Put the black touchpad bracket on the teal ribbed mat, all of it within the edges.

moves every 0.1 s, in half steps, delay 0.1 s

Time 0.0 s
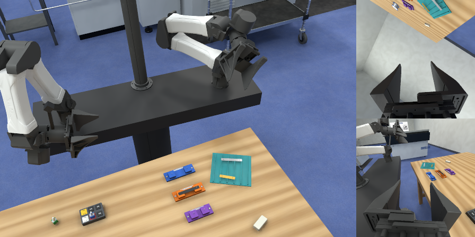C545 R426686429597520512509515402075 L538670458505518402575564516075

hold
L497500491
L492498476500500500496
L483498453504510493500
L473502429510522485496
L463510415517536475500
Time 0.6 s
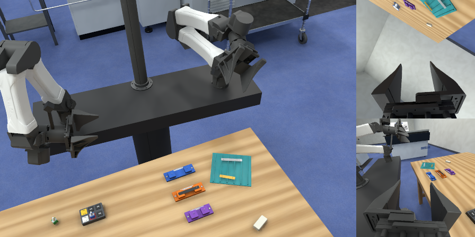C545 R426686429597520512509515402075 L535670449499521402578561512067

L458512415518546466495
L457514421517552461500
L453520426517554461494
L451528429520554463500
L448536430522556464495
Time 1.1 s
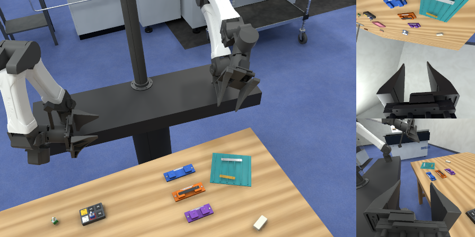C545 R426686429597520512509515402075 L525674430472540413593534485056

L446538433520556466500
L448544437522554464494
L449548440522554464500
L451552444522552464495
L453556447522552464500
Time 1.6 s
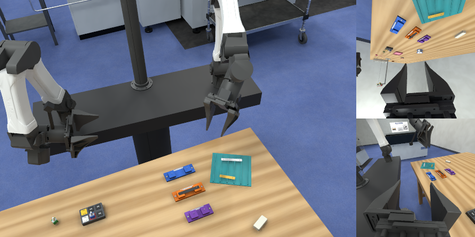C545 R426686429597520512509515402075 L513684413454565439585511448040

L456560451523552462496
L457564452523552462500
L459566453523552462497
L461568457523552462500
L463570458523552462500
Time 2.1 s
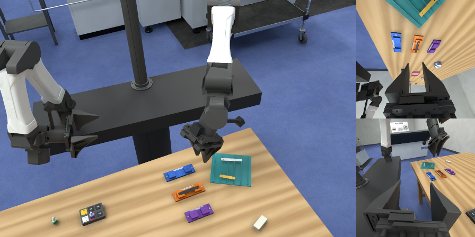C545 R426686429597520512509515402075 L503699400459587471556499417033

L467570463518542469500
L472568467513528480500
L481556478507514490500
L487542484
L493524493504502498500
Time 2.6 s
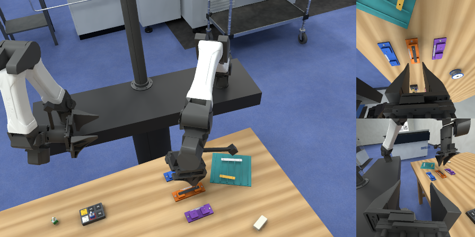C545 R426686429597520511509515402075 L497712393468594487538500407033

hold
hold
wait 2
L494512501500500500500
L489520502499498502500
L486532503501496503500
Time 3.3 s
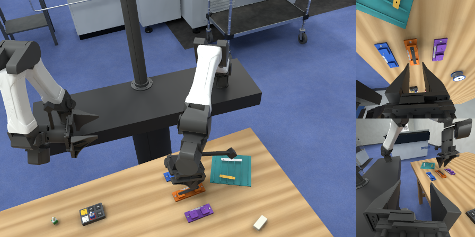C545 R426686429597520512509515402075 L496714392468594487538500407033

L486538503502496504500
L489538502499496504500
L492536502
L495528504
L494516501
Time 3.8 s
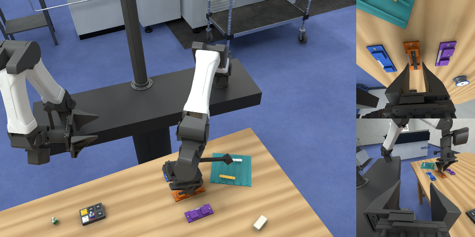C545 R426686429597520512509515402075 L494722392466593486540500408033

hold
hold
L498508503
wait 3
L497506505502500501491
L496502507502500501475
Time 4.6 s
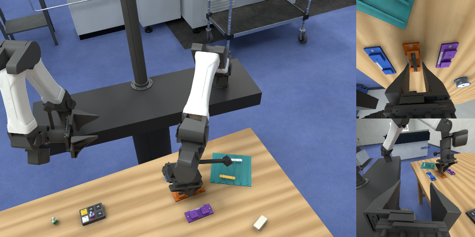C545 R426686429597520512509515402075 L494723392466593485540500408029

hold
L498502503502500501497
hold
L493498503
L495492504
L499486502
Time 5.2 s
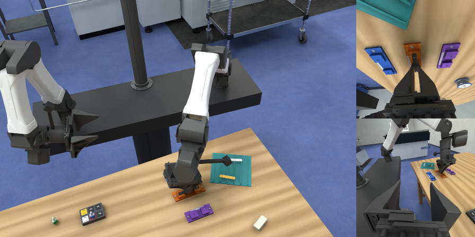C545 R426686429597520512509515402075 L494723392466593486540501408009

L498478503
L495470504
L506464506502502501500
L511460512499508502500
L532458524499520502500
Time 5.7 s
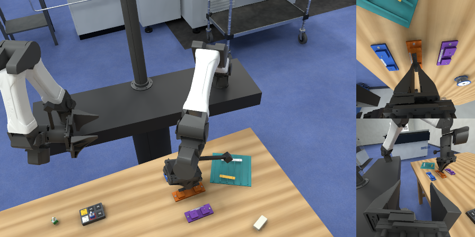C545 R426686429597520512509515402075 L495719393466593487539502408009

L554460534499528502500
L571470542499532502500
L574484547500534500500
L575494550500536500500
L573502549500536500500
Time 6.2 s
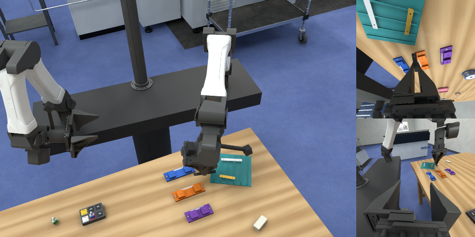C545 R426686429597520512509515402075 L511713403464593497512501401009

L572508548499534502500
L570514546499534502500
L558518539499528502500
L545522530499520502500
L527520520
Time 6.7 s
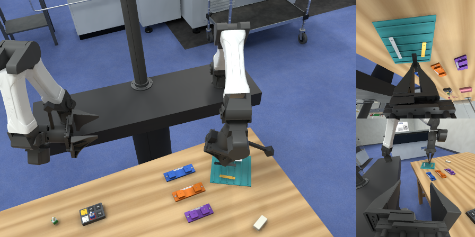C545 R426686429597520512509515402075 L527717413463593506487501401009

L517516514
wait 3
L502496497
hold
hold
L507500497
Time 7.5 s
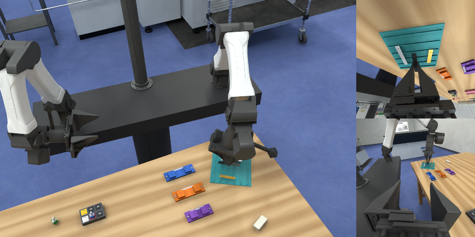C545 R426686429597520512509515402075 L528720415463593507486502401009

L511508495497496498500
L512516496495494497500
L511524498493494496500
L510526499
L506522499
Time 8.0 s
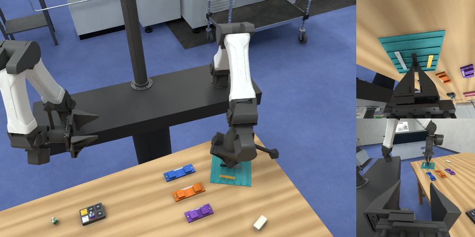C545 R426686429597520512509515402075 L531724415465594503489499401009

L504514498498498499500
L504512501
hold
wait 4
L503508502503498499513
hold
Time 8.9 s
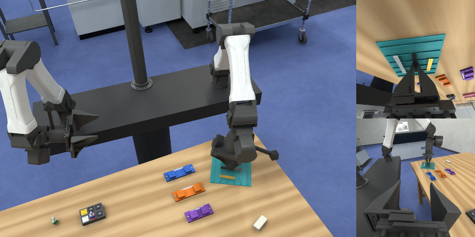C545 R426686429597520512509515402075 L531725414465594501490498401009

hold
hold
L504502505
L504490505
L509464508503498499504
L516430513502498501500
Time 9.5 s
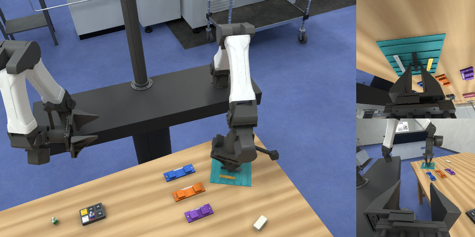C545 R426686429597520512509515402075 L531723415465594503490500400026

L528404519499500502510
L540396527496500502500
L541412532498500503510
L533438529
L518466519
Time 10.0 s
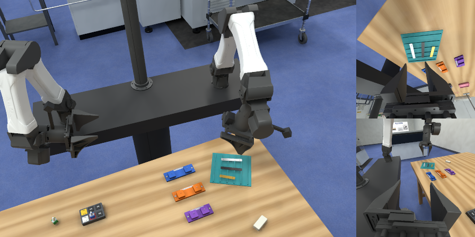C545 R426686429597520512509515402075 L539704421463593503490499400046

L508482510499500502500
hold
hold
hold
hold
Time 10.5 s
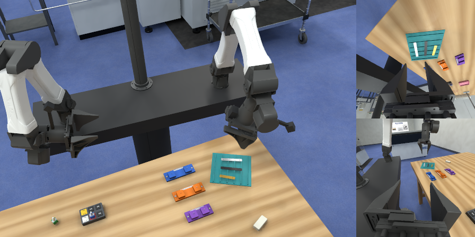C545 R426686429597520512509515402075 L540702423463593503490500400046

hold
hold
hold
hold
hold
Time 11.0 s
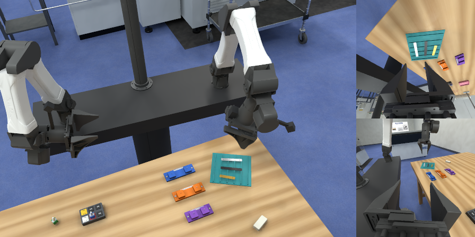C545 R426686429597520512509515402075 L540702423463593503490500400046

done
